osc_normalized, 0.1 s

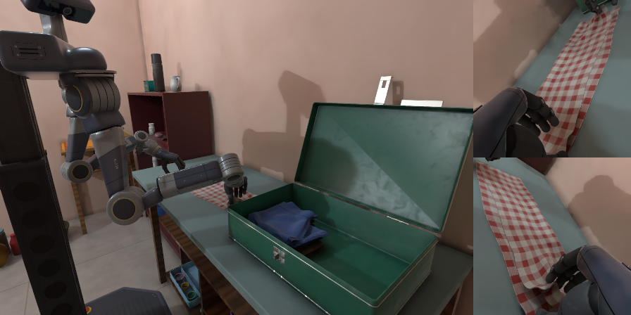R 466 -265 41, 14 16 -98, 62 75 21, 36, tips 15 22 125, 21 72 125, 4 72 125, -13 73 122, -28 75 110. L 402 135 40, 18 -15 -97, -75 62 -23, 34, tips 15 -23 124, 21 -71 125, 4 -71 125, -13 -72 121, -27 -74 109. Base. Camera 5 -975 450, 54 79 -28, 82 -57 -3

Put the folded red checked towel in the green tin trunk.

[-0.003, -0.001, 0.050, -0.014, 0.015, 0.000, 0.11, 0.000, -0.007, 0.000, -0.001, 0.012, 0.000, 0.000, 0.012, 0.000, 0.000, 0.011, 0.000, 0.000, 0.011, 0.000, -0.004, 0.003, 0.051, 0.020, 0.019, 0.014, 0.18, 0.000, 0.011, 0.000, -0.001, -0.010, 0.000, 0.000, -0.011, 0.000, 0.000, -0.008, 0.000, -0.003, -0.010, 0.000, 0.000, 0.000, 0.000]
